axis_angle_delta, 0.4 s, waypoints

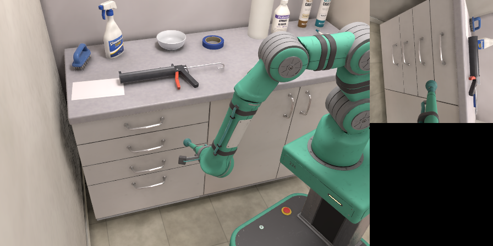R 349 -421 757, -21 -84 -50, -5 -50 86, 40. Camera 925 407 1713, -43 -63 -65, -83 56 1

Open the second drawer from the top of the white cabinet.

position: -3.7 -9.8 -11.6; rotation: -0.98 0.12 -0.15 20.6
